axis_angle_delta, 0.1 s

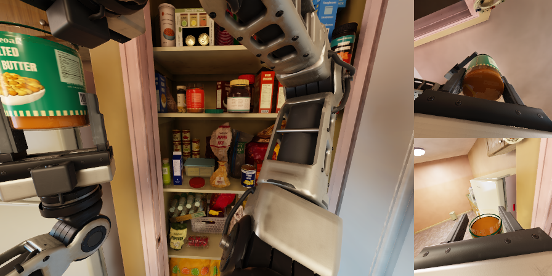R 330 -192 1412, 99 -9 -7, -9 -100 0, 68. L 334 -193 1320, 0 0 100, 67 75 -1, 74. Camera 73 -87 1310, 34 -92 -21, -94 -35 0

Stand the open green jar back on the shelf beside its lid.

right position: 0.0 0.0 0.0; rotation: 0.35 -0.55 0.76 0.1; gripper: 5.8
left position: 0.0 0.0 0.2; rotation: 0.35 -0.94 0.00 0.5; gripper: 10.3
